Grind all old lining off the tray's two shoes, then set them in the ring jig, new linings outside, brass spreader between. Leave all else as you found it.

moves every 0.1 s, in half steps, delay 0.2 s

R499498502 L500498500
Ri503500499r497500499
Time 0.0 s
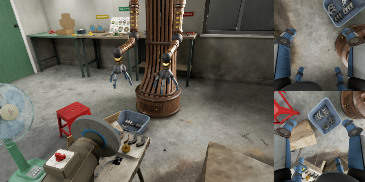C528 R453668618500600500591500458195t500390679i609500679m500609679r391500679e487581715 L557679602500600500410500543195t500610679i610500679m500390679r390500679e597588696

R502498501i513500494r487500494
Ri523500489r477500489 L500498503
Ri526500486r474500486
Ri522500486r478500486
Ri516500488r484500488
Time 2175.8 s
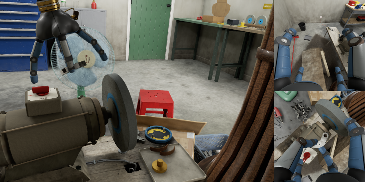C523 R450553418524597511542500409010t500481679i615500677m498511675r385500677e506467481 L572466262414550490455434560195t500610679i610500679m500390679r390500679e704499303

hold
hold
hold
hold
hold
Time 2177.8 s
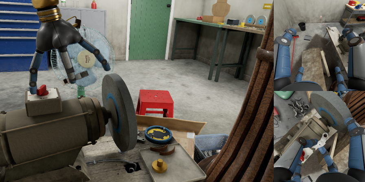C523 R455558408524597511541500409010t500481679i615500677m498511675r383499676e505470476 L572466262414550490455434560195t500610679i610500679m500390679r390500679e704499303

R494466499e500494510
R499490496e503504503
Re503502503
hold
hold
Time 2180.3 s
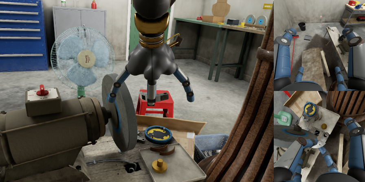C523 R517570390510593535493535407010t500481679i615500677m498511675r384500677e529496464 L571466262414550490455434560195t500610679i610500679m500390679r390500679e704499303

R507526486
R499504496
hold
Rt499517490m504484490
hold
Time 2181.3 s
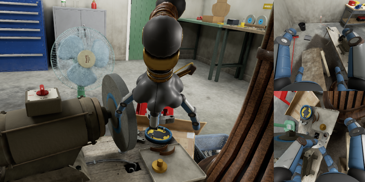C523 R521580387509591541481542411010t500481679i615500677m498511675r384500677e533500457 L572466262414550490455434560195t500610679i610500679m500390679r390500679e704499303

hold
hold
hold
hold
hold
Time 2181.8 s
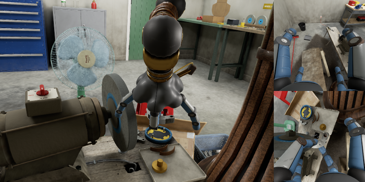C523 R520580386509591541481542411010t500481679i615500677m498511675r384500677e533500457 L572466262414550490455434560195t500610679i610500679m500390679r390500679e704499303

R485512518502502498500
R471520535501502494500
R466522542501502494500
R469520538501502496500
R477516528
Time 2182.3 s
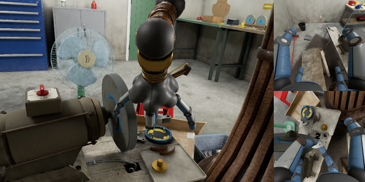C523 R517582392512590541481543412010t500481679i615500677m498511675r384500677e532499461 L572466262414550490455434560195t500610679i610500679m500390679r390500679e704499303

R484512518502500498500
R492506508
hold
hold
hold
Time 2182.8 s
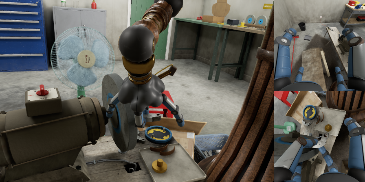C523 R512585398514590542482544412010t500481679i615500677m498511675r384500677e532498463 L572466262414550490455434560195t500610679i610500679m500390679r390500679e704499303

R500502498
hold
R495502497503500497500
R490500494505500493500
R490500492
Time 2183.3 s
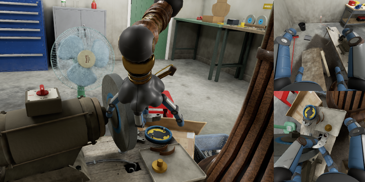C523 R512585398514590542482544412010t500481679i615500677m498511675r384500677e531498463 L572466262414550490455434560195t500610679i610500679m500390679r390500679e704499303

R492502493502500498500
R492502493
R492502493
Rm502484490
hold
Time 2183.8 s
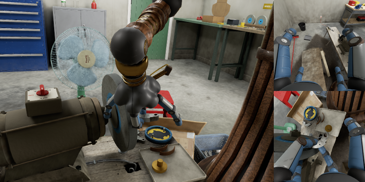C523 R510585397518588544483546413010t500481679i615500677m498510675r384500677e530498460 L572466263414550490455434560195t500610679i610500679m500390679r390500679e704499303

hold
hold
hold
hold
hold
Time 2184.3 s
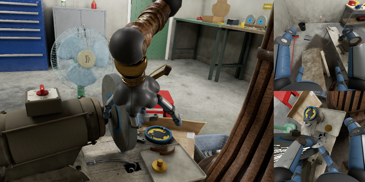C523 R510585397518588544483546413010t500480680i615500677m498510674r384500677e530498460 L572466263414550490455434560195t500610679i610500679m500390679r390500679e704499303

R497502495498498502500
hold
hold
hold
hold
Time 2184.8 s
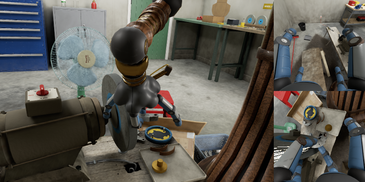C523 R510585397517589543483546413010t500480680i615500677m498509674r384500677e530498460 L572466263414550490455434560195t500610679i610500679m500390679r390500679e704499303

hold
R497502497
R497502497498500502500m502486492
hold
hold
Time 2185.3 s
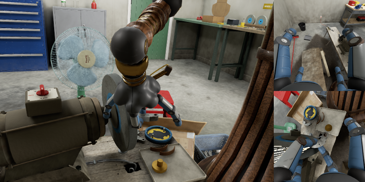C523 R510585397516589543483546413010t500480680i615500677m498509674r384500677e530498460 L572466262414550490455434560195t500610679i610500679m500390679r390500679e704499303

hold
hold
hold
hold
hold
